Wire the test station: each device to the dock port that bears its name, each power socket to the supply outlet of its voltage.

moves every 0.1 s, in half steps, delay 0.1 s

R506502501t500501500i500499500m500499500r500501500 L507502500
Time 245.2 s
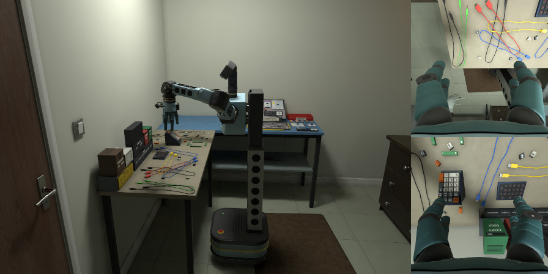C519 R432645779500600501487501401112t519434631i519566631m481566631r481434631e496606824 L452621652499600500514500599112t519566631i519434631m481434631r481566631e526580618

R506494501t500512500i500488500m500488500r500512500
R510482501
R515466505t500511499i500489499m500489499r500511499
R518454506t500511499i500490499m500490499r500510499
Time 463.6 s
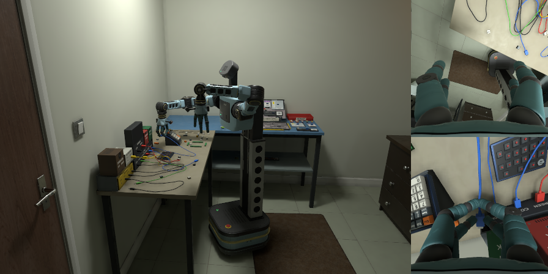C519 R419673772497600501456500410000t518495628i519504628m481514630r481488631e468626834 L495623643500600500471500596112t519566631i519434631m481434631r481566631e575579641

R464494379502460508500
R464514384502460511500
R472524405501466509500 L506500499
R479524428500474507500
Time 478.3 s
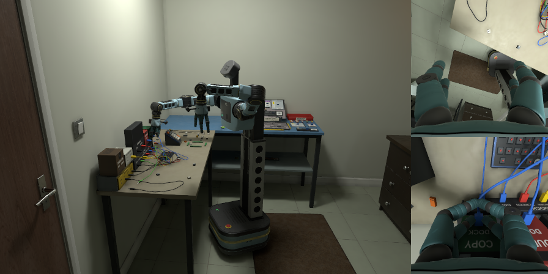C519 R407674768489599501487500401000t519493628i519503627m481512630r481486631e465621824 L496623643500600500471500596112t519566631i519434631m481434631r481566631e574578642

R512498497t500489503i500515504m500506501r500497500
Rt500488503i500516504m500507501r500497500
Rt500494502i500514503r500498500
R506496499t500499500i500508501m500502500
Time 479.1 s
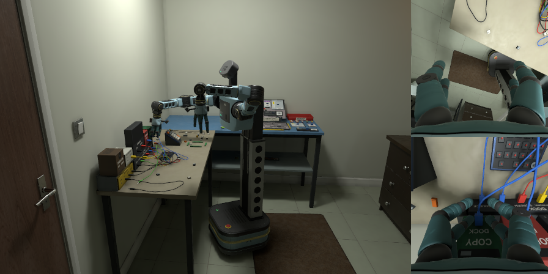C519 R409671768489599501487500401023t519482631i519521632m481518631r481482631e465620826 L495623643500600500471500596112t519566631i519434631m481434631r481566631e575579641

R515482578501500497500
R513492605500500496500e526498573
R512500624500500496500e534498582
R513502633500500496500e542500584
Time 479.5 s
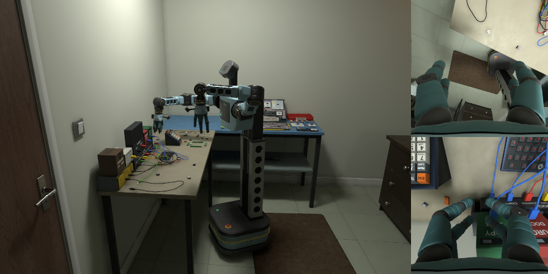C519 R411667779490600501487500401020t519482631i519518632m481518631r481482631e468619836 L495623643500600500471500596112t519566631i519434631m481434631r481566631e575579641

R515504636500500496500e546502579
R516506638501500494500e549504573
R514506637501500494500e549498564
R514506637
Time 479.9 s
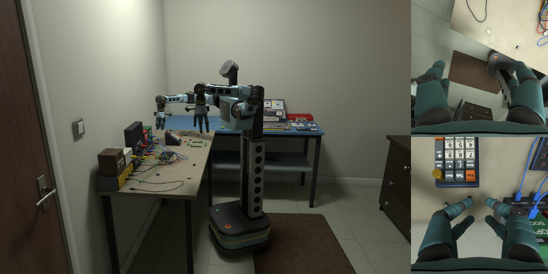C519 R413667803492600500487499401020t519482631i519518632m481518631r481482631e477618852 L495623643500600500471500596112t519566631i519434631m481434631r481566631e575579641

R514508637500500496500
R515516636
R513526633501502494500
R512536631
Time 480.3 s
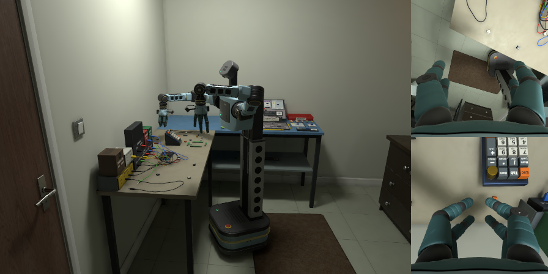C519 R415669827495600499487499401020t519482631i519518632m481518631r481482631e487618863 L495623643500600500471500596112t519566631i519434631m481434631r481566631e575579641

R513544628502500496500
R513548628501500497500
R516548629501500497500
R516548629501500497500
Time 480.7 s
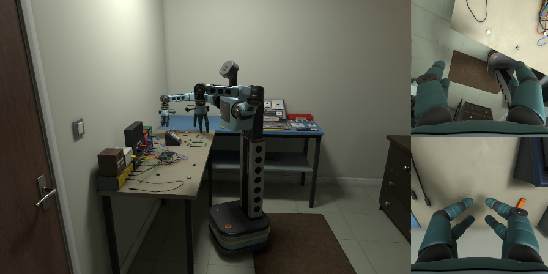C519 R416676849498600500487499401020t519482631i519518632m481518631r481482631e494618869 L495623643500600500471500596112t519566631i519434631m481434631r481566631e574579641

R515548627501500497500
R515546627501502497500
R515544620501502497500
R515542608
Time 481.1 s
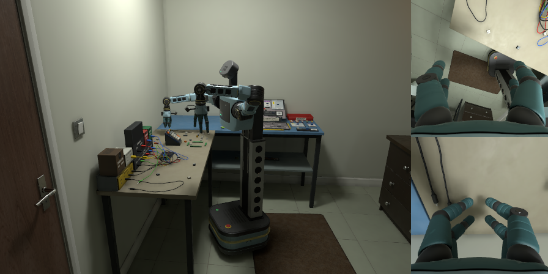C519 R418684872500600499487499401020t519482631i519518632m481518631r481482631e497619870 L495623643500600500471500596112t519566631i519434631m481434631r481566631e574579641

R514534588503500498500
R513524563
R509514534502500499500
hold
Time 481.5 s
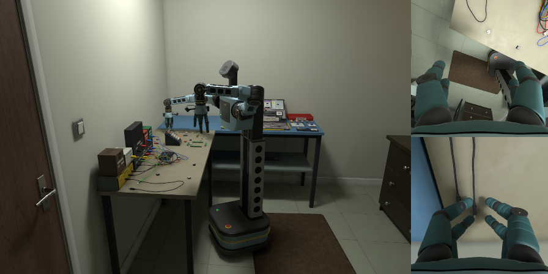C519 R419691889502600499487499401020t519482631i519518632m481518631r481482631e494621869 L495623643500600500471500596112t519566631i519434631m481434631r481566631e574579641

R506500499
hold
hold
R506514494503500501500
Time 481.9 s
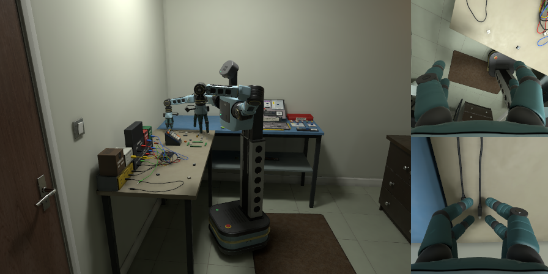C519 R419692891502600499487499401020t519482631i519518632m481518631r481482631e493622868 L495623643500600500471500596112t519566631i519434631m481434631r481566631e574579641

R506530494
R506544494
R506546494
R507540493
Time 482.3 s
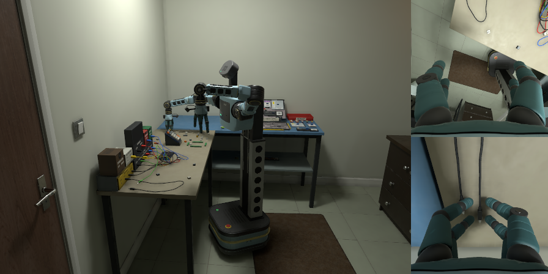C519 R419696891502600500487500401020t519482631i519518632m481518631r481482631e492623867 L495623643500600500471500596112t519566631i519434631m481434631r481566631e574579641

R507528493
R509516495
hold
R509500495
